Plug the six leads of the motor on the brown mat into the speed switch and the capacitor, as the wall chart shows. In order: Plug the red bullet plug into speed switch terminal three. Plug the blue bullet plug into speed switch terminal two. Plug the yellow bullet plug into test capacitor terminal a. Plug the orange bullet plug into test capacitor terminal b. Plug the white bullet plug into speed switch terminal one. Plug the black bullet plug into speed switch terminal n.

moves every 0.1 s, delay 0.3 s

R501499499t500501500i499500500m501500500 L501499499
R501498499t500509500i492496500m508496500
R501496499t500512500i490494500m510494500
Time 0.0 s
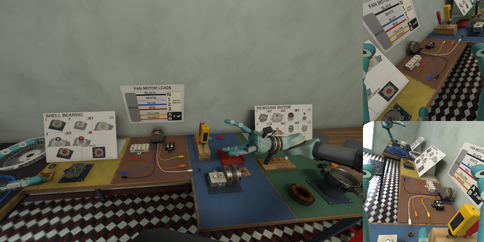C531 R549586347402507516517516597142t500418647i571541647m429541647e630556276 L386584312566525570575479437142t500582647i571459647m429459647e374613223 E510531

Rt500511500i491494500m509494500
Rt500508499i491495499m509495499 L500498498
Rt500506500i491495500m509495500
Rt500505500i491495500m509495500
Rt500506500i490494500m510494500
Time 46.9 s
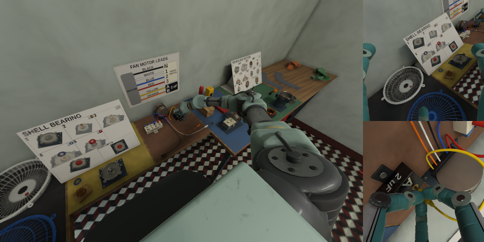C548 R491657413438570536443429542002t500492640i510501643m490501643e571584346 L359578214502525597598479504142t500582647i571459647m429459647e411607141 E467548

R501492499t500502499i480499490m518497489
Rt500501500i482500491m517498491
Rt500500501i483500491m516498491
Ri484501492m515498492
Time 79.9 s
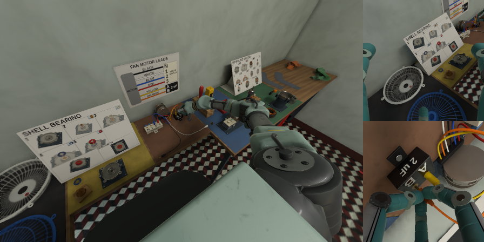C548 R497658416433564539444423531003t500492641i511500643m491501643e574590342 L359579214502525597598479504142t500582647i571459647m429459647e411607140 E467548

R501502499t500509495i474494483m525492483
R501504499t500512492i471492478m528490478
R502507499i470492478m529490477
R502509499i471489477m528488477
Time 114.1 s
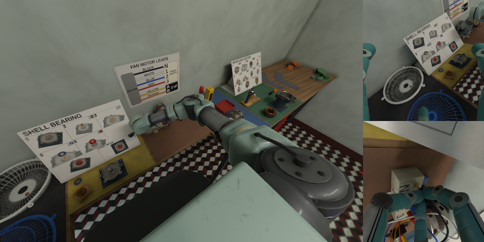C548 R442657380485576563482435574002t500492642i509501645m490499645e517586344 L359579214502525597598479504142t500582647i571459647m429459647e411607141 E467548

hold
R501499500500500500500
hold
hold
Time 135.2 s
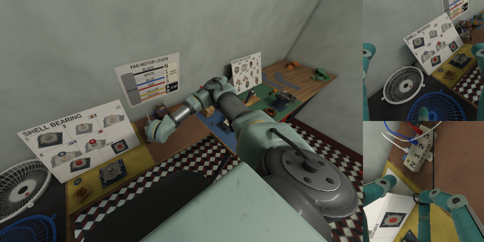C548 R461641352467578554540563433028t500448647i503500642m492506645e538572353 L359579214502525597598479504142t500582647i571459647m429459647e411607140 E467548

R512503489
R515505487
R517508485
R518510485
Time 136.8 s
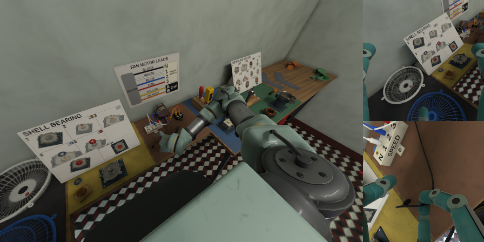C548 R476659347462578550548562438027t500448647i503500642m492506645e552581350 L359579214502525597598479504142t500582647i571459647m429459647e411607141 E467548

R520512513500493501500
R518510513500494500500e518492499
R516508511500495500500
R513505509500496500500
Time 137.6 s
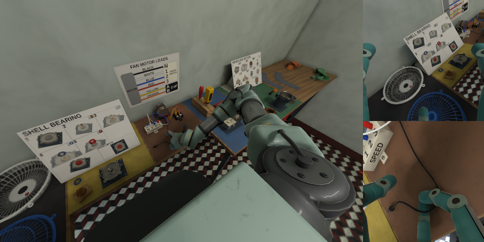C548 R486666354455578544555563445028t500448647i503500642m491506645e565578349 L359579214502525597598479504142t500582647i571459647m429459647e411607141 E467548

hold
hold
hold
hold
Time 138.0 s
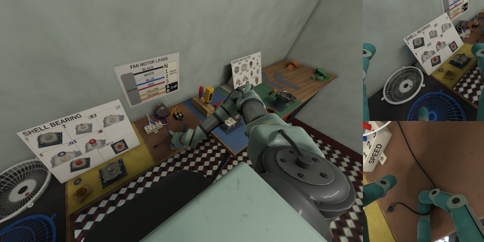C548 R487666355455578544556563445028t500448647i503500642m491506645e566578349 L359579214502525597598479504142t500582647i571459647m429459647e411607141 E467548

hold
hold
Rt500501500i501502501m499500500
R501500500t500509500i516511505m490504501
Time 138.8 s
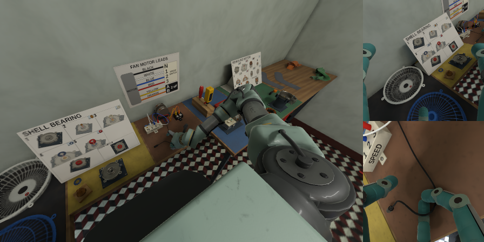C548 R487666355455578544556563445035t500455647i513507646m485509646e566578349 L359579214502525597598479504142t500582647i571459647m429459647e411607141 E467548

R504494493t500512500
R506489490t500512500
R507485488t500503498i495497497m505498498
R506479489t500510495i480489490m518490491
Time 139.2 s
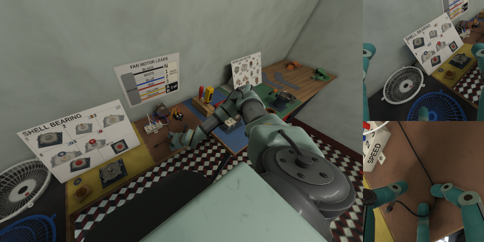C548 R487666354455578544556563445033t500470647i518511647m482510646e566578349 L359579214502525597598479504142t500582647i571459647m429459647e411607141 E467548

R504474490t500503499i496498498m502499499
R501471492t500511497i491495495m508495495
R498471495t500515494i487493491m513493491
R497478497t500496502i505503503m496503503
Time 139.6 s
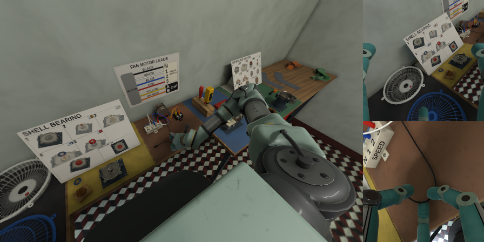C548 R488661351455578544555563445011t500479644i508504642m491505642e568576349 L359578214502525597598479504142t500582647i571459647m429459647e411607141 E467548

R498487499t500492505i513508507m488508507
R500494499t500488506i516511507m485511507
Rt500497502i510507503m491506503
Ri502502500m498501500
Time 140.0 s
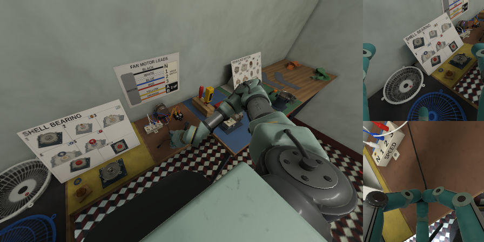C548 R488653349455578544555563445014t500481645i512506644m488506644e569572349 L359579214502525597598479504142t500582647i571459647m429459647e411607141 E467548

Ri498499499
Rm502499499
Rt500501500
R501499500500499500500
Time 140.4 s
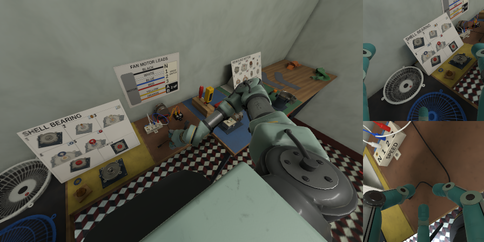C548 R488653349455578544556563445030t500478647i520512647m480511647e569572349 L359579214502525597598479504142t500582647i571459647m429459647e411607141 E467548

R500499500500494500500
R498498501500488501500
R496498502500480501500e516490497
R495498503500474501500
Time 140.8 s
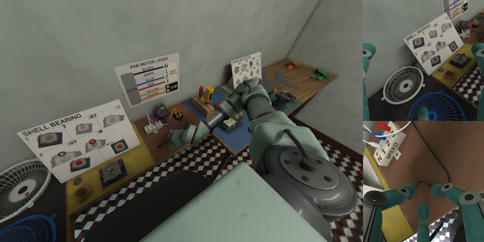C548 R487653349455578543556563446027t500479647i519511647m481511646e569572349 L359579214502525597598479504142t500582647i571459647m429459647e411607141 E467548

R493498504500468502500
R491498505500464502500e499470504
R490499505500462502500
R489499505500461502500
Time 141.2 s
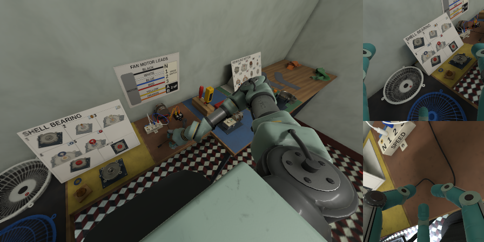C548 R485653350445578531568563462027t500479647i519511647m481511646e574568349 L359579214502525597598479504142t500582647i571459647m429459647e411607141 E467548

R488500505499461502500
R487500506499461502500
R487501506499462502500e457484509 Le499500500
R486503506500462502500e459498508
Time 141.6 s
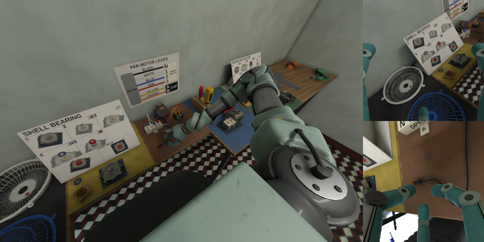C548 R481653351436576505576565493027t500479647i519511647m481511646e568558351 L359579214502525597598479504142t500582647i571459647m429459647e411607141 E467548

R486506505500462501500e464513505 Le499500500
R485509505500461501500e466525503
R485512504499464500500e467533501
R485515504499468500500e466539499
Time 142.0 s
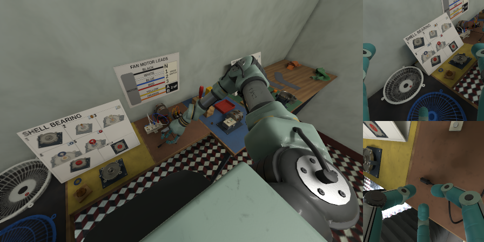C548 R476654352437575478571566524027t500479647i519511647m481511646e556555354 L359579214502525597598479504142t500582647i571459647m429459647e411607140 E467548

R487518501500475500500e470539497
R489519499500482501500e474536496
R493515498500490501500e483526496
Re491514497
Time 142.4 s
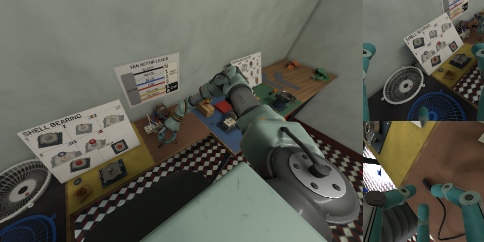C548 R471659353450575456557567548027t500479647i519511647m481511646e546566353 L359579214502525597598479504142t500582647i571459647m429459647e411607140 E467548

hold
hold
hold
R499499495504503494500e498490501
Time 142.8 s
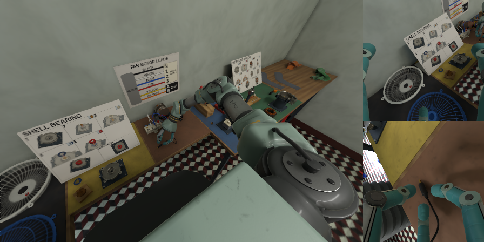C548 R469663353453574452552567553027t500479647i519511647m481511646e542572353 L359579214502525597598479504142t500582647i571459647m429459647e411606140 E467548

R497498492509506489500e495479503
R494498488513508484500e488469503
R493498487515510483500e476466503
R492499486515510483500e465462500
R493501488515510484500e458464498
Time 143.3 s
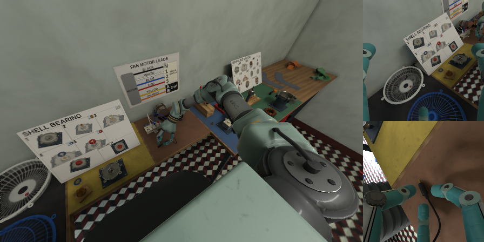C548 R469663351457580458558560554027t500479647i519511647m481511646e541567353 L359579214502525597598479504142t500582647i571459647m429459647e411607140 E467548

R496505491510507489500e466478496
R498509495506504494500e480497497
R500511498e494510499
R502509499e499513500 Le499501501
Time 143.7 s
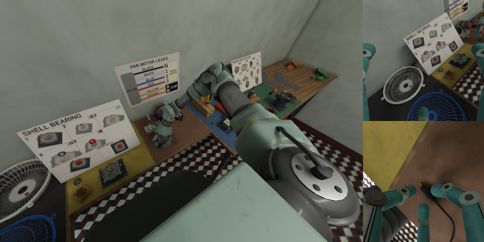C548 R467664348470592476573539556027t500479647i519511647m481511646e530556353 L359578214502525597598479504142t500582647i571459647m429459647e411606140 E467548

R502505500e500510500
Re501504500
hold
hold
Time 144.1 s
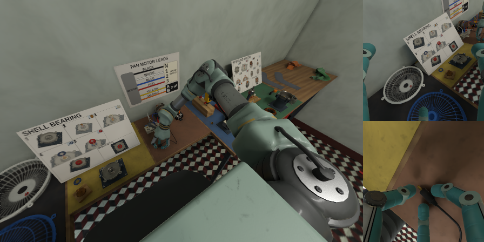C548 R466666347472594479576535555027t500479647i518510646m481511646e529557353 L359578214502525597598479504142t500582647i571459647m429459647e411606140 E467548

R501499499
hold
Rt500498500i488493497m511494498
Ri487493496m512493497
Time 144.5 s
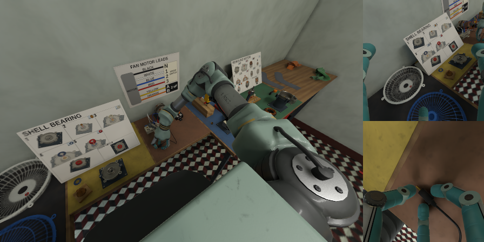C548 R466667347472594479576535555027t500479647i518510646m481511646e529559353 L359578214502525597598479504142t500582647i571459647m429459647e411607141 E467548

hold
Rm506497498
Ri494500498m506499498
Rm506500498
hold
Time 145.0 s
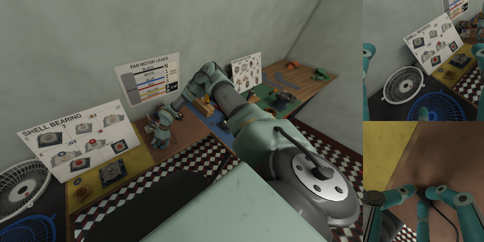C548 R466668347472594479576535555017t500477647i511505645m487505646e529559353 L359578214502525597598479504142t500582647i571459647m429459647e411607140 E467548

hold
hold
hold
Rt500509500i502503502m499502501
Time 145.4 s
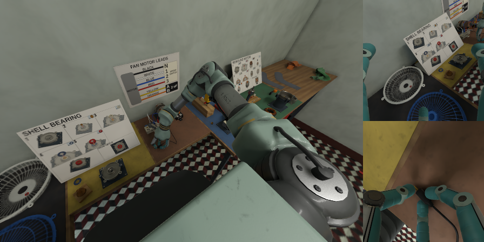C548 R466667347472594479576535555017t500477647i512505645m487506646e529559353 L359578214502525597598479504142t500582647i571459647m429459647e411607140 E467548

Rt500503499i499501500m502500499
Rt500508496i491496495m510495495
Rt500512493i481490488m520489488
Rt500517490i475487482m525487482
Rt500512493m524490483
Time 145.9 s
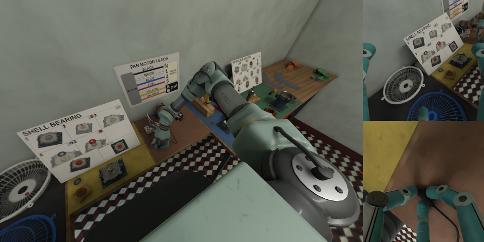C548 R466667347472594479576535555015t500482646i513506646m487507646e529559353 L359578214502525597598479504142t500582647i571459647m429459647e411607140 E467548

R501496499
R502490499t500508496i475491483m524492484e505498501
R501480500501499499500e508490502
R500468500503497498500i475492483m524493484e510483502
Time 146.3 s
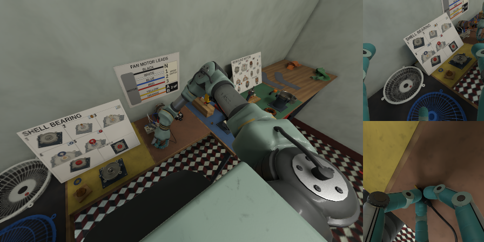C548 R466667347472594479576535555006t500489641i511502644m489502644e529559353 L359578214502525597598479504142t500582647i571459647m429459647e411607141 E467548

R497462502508492497500e502475500
R493460505515486495500m525493484e492471498
R488467509521481492500t500506497i474492483e479473495
R484474512526477490500m525494483e471480493
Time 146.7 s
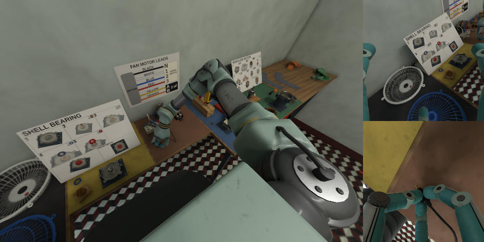C548 R466661347474594480575533557006t500490641i511502644m489502644e531554353 L359578214502525597598479504142t500582647i571459647m429459647e411606140 E467548

R480480516528474489500i474492482e467488492
R479485519530473490500m526494483e465495491
R478490520530472489500i473493482e466504491
R478493521530472490500m526494483e468509491
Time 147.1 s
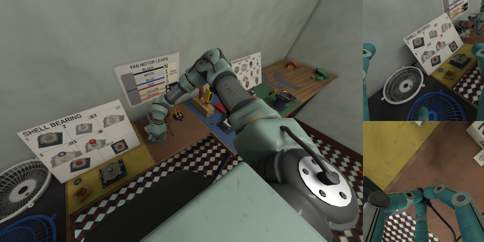C548 R463652351484599498563512577005t500490641i511502644m490502644e524547352 L359579214502525597598479504142t500582647i571459647m429459647e411607141 E467548

R478495522530473489500t500505498e470514491
R477496524530473490500e467513489
R477498526530473490500i473492481e466509487
R477500529530473490500m527495482e462508484
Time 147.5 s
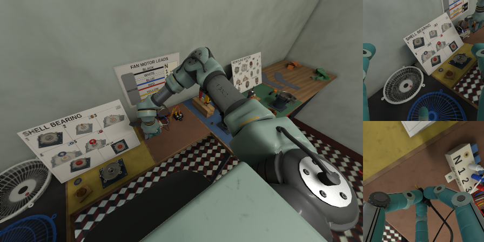C548 R456649358492596526536479591005t500490641i511503645m490502644e515548349 L359579214502525597598479504142t500582647i571459647m429459647e411607141 E467548

R478503531528474490500t500504498i472492481
R481507533526477491500
R485513531520482493500i472493481
R490520525514487495500e489532494
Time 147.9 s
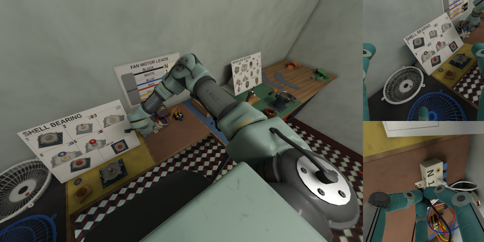C548 R448648367490584553505447585005t500490642i511503644m490502644e504551344 L359579214502525597598479504142t500582647i571459647m429459647e412607141 E467548

R495520517508492497500t500510495i475489484m524490484e497533498
R499514509504496499500e501524500
R501506504i475489483e501512500
Rm525490483e500506500
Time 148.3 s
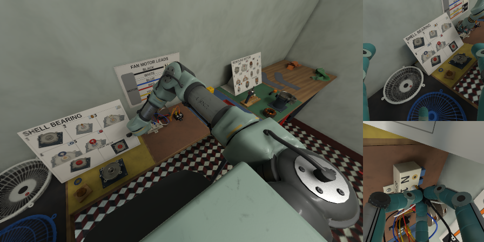C548 R443652377484572568485431570005t500490642i511503645m490502644e499559342 L359579214502525597598479504142t500582647i571459647m429459647e412607141 E467548

Rt500510494i474489482
hold
hold
R501500500496500499500
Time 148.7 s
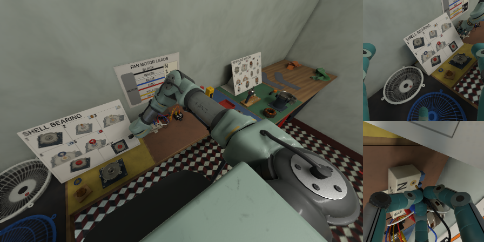C548 R442655379483570569483429568005t500491642i511502645m489501644e499561342 L359579214502525597598479504142t500582647i571459647m429459647e411607140 E467548

R500501501492500498500
R500501502491500498500
R500501502
R501502502
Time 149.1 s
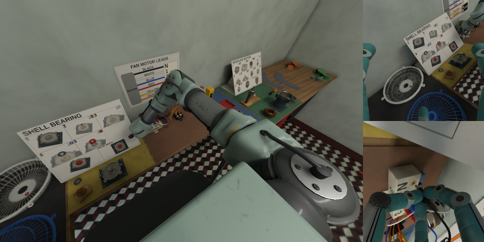C548 R442655379484572568482430570005t500491642i511502645m489501644e500561342 L359578214502525597598479504142t500582647i571459647m429459647e411607141 E467548

R502502501
R502503501
R502502500
hold
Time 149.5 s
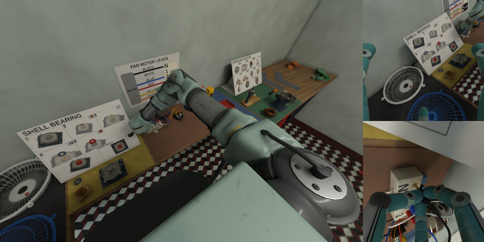C548 R442656380485576563481436574005t500491642i511502645m489501644e501562343 L359578214502525597598479504142t500582647i571459647m429459647e411607140 E467548

hold
R501500500
hold
hold
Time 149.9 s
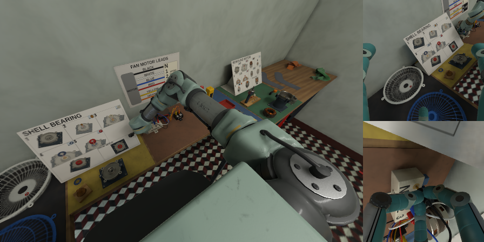C548 R442657380485576563481436574003t500492641i511502645m490499644e501562343 L359578214502525597598479504142t500582647i571459647m429459647e411607141 E467548

R501502500t500514492i468486475m530489477
R501504499t500515491i467485473m532489475
R501507499t500515490i467485472m532488474
R501509498t500513492i468487473m533487473
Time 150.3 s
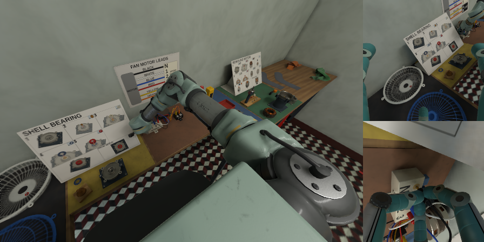C548 R442657380485576563481436574003t500492641i511502645m490499644e501562343 L359578214502525597598479504142t500582647i571459647m429459647e411607141 E467548

R502510497
R502512496
R503514497i467486472m534486472
R502515497t500511493
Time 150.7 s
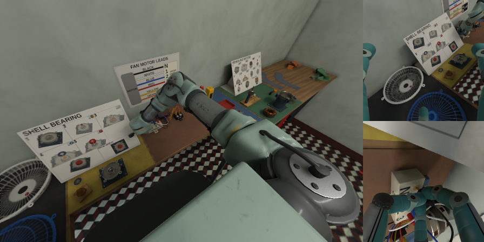C547 R441658380485576563482435574000t500497639i509500645m490500645e500564343 L359578214502525597598479504142t500582647i571459647m429459647e411607141 E467548

Rt500510493i468485473
R502512498t500510494i468485474m533486473
R502510498t500509494i469486475m532486474
Rt500508495i469486476m532486476
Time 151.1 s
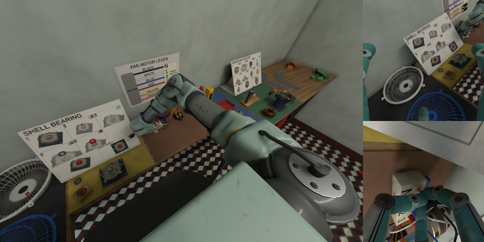C547 R441660380485575564482434573000t500498639i509502645m490501645e500565343 L359578215502525597598479504142t500582647i571459647m429459647e411607142 E467548

Ri470486476m531486476
Rt500507495i471486477m530487477
R502507499t500505497i473488480m527488480
R502505499t500497502i486495491m515495491
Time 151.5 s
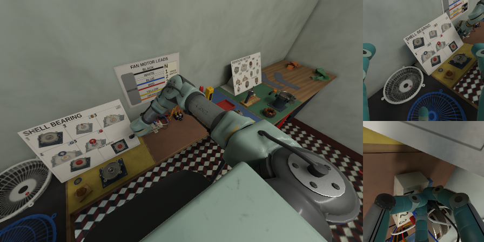C547 R441660380485575564482434573000t500498639i509502645m490501645e500566343 L359578215502525597598479504142t500582647i571459647m429459647e411607142 E467548

R502503499t500487506i501504499m499504499
R502500499t500484507i507508501m493508501
R501495500i507508502
Rt500487505i506506502m494508502
R502497498t500488505
